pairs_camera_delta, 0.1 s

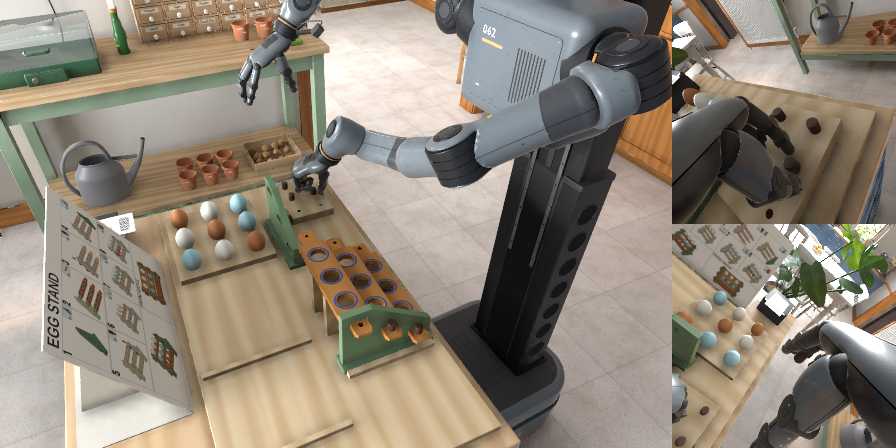R -159 -318 1220, 2 77 63, -89 30 -34, 96, tips 17 -13 122, 29 106 123, 6 107 125, -18 107 121. L -62 -92 1316, 10 68 73, 98 7 -19, 12, tips 17 -26 124, 25 -66 125, 6 -44 75, -13 -40 67. Base. Camera 812, -2 -77 -63

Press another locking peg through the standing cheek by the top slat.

R: position x=+0 y=+0 z=+0 | L: position x=+0 y=+0 z=+0 grip=-9 thumb thumb_x=+0 thumb_y=-6 thumb_z=+0 index index_x=-1 index_y=+6 index_z=+0 middle middle_x=+0 middle_y=+0 middle_z=+0 ring ring_x=+0 ring_y=+0 ring_z=-1 | base forward=+0 left=+0 turn_left=+0.0
